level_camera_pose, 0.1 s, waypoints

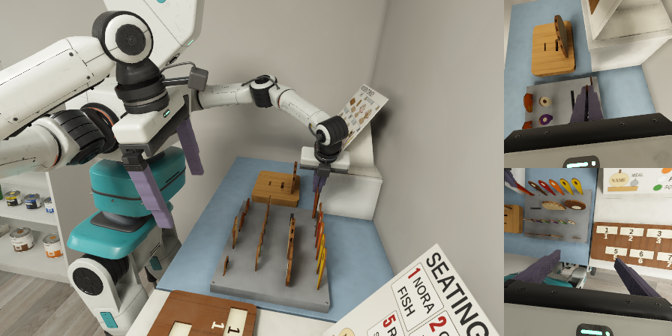R -107 251 468, 22 95 21, -20 26 -95, 128. L 233 404 837, 10 85 52, 99 -1 -17, 3. Base. Camera 531, 3 39 92, 100 -7 0
R473563367522595521480526405128 L558601459510585552599499483003 B500500500

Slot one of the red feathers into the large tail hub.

R473563367522595520479525405128 L553592480504597526599500483000
